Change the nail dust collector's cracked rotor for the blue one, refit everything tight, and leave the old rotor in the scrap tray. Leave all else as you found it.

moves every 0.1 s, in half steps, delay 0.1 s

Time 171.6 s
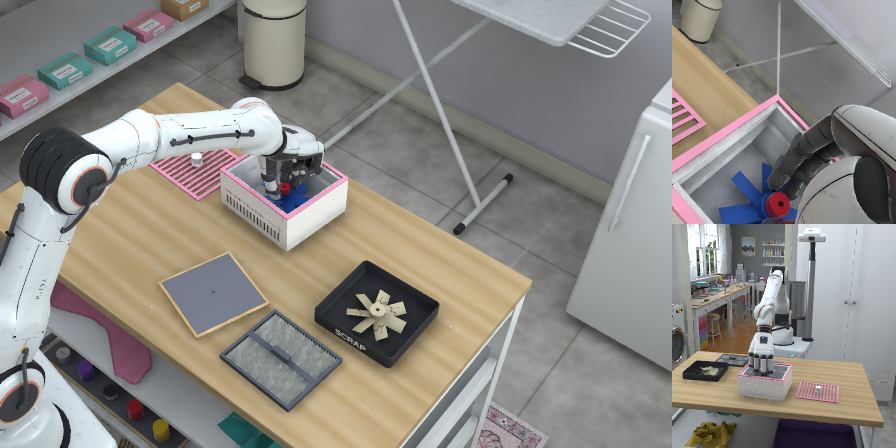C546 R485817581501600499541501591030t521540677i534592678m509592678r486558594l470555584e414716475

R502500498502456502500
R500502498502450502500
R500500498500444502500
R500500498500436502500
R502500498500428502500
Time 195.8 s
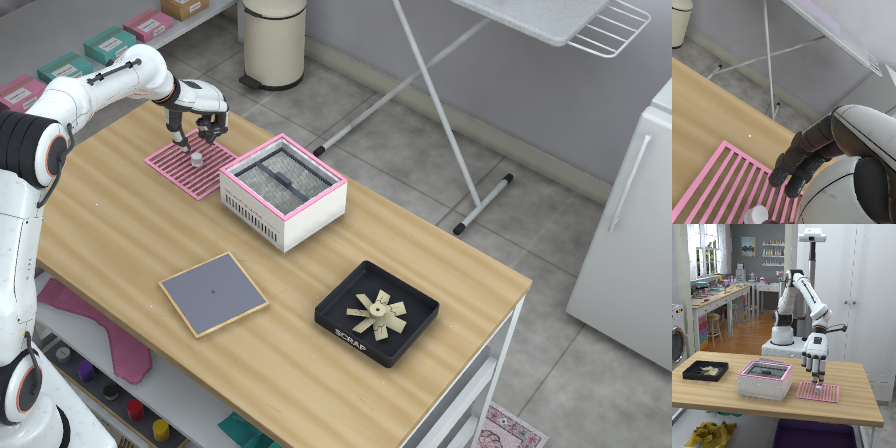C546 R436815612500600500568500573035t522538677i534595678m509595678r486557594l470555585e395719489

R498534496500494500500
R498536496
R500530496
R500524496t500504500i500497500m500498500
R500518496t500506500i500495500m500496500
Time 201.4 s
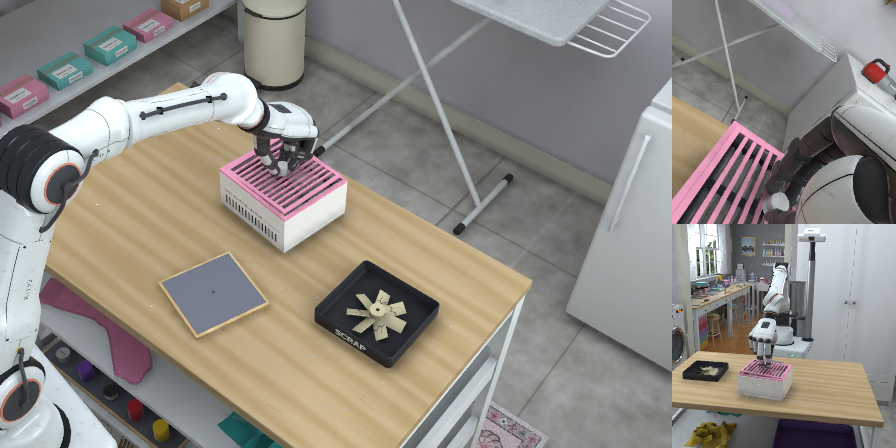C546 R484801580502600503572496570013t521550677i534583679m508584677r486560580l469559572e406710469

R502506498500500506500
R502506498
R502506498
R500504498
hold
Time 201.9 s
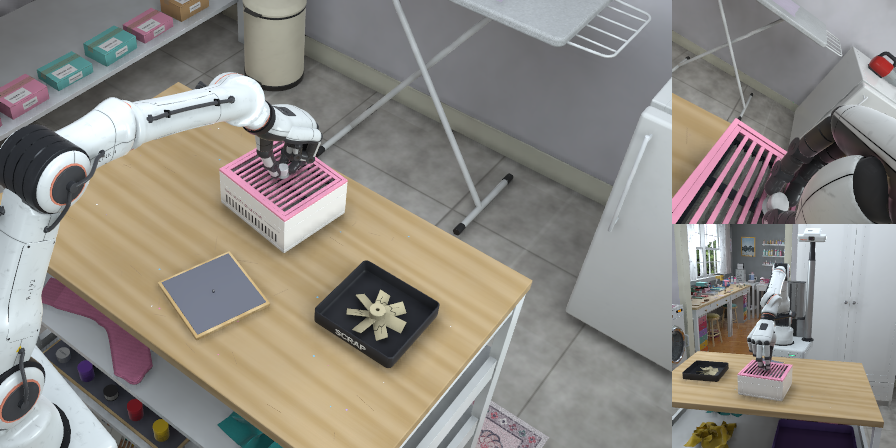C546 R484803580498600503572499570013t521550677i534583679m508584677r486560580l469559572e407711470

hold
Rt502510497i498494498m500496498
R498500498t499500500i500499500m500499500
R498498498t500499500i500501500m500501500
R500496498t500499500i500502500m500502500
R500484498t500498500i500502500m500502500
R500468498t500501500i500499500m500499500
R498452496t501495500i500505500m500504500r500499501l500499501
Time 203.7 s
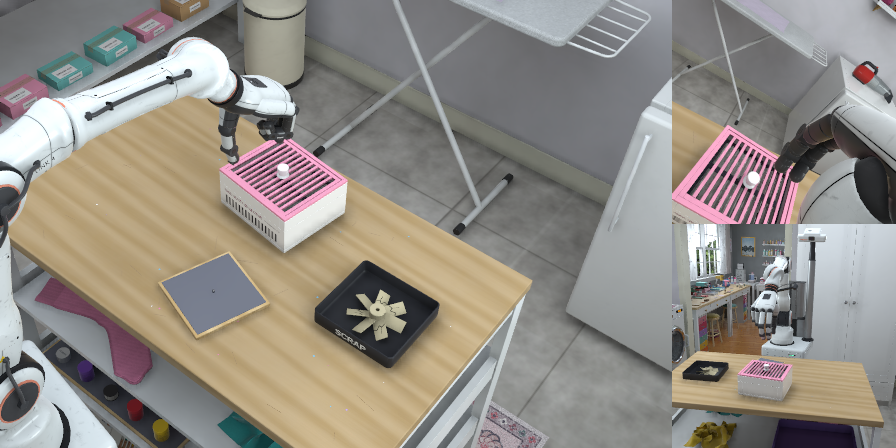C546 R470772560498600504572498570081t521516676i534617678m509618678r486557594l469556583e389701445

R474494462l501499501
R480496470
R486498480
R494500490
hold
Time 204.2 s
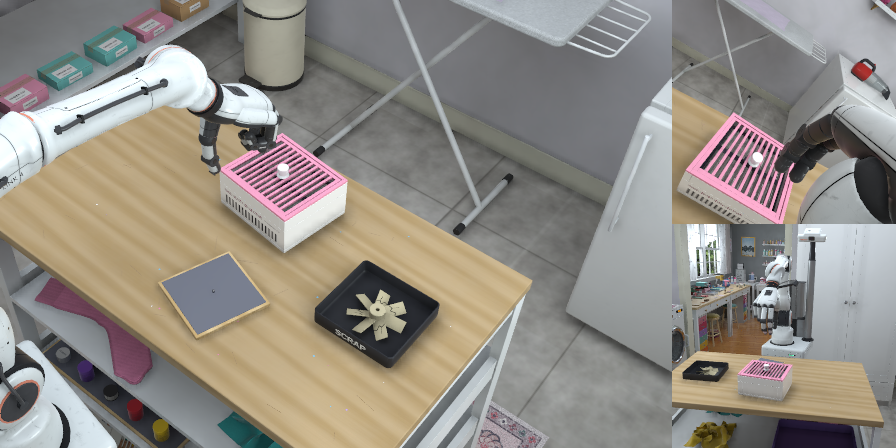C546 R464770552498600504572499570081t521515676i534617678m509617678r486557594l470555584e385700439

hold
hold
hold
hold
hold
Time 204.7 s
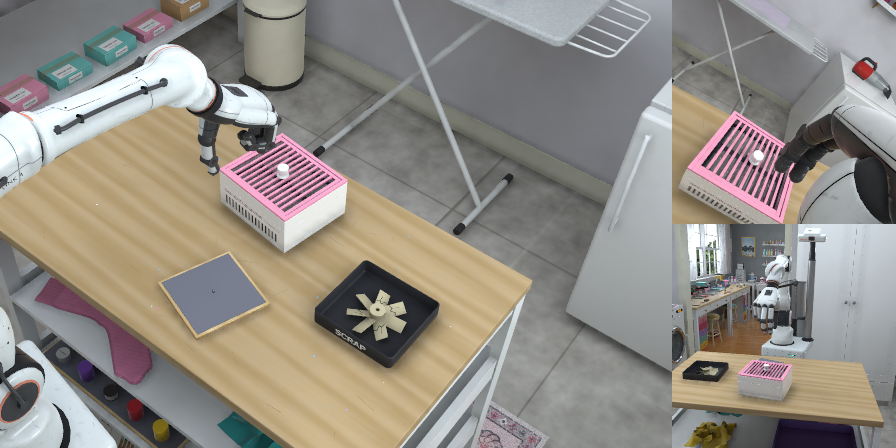C546 R464770551498600503572499570081t521515676i534617678m509617678r486557594l470555584e385700439

hold
hold
hold
hold
hold
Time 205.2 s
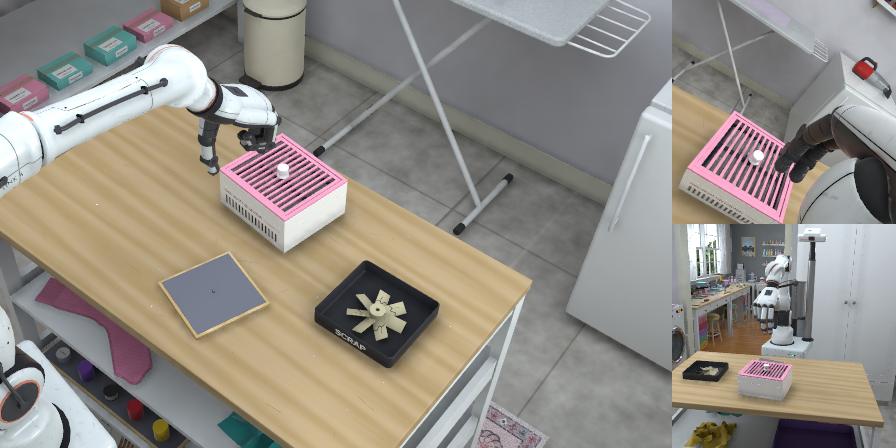C546 R464770551498600503572499570081t521515676i534617678m509617678r486557594l470555584e385700439

done
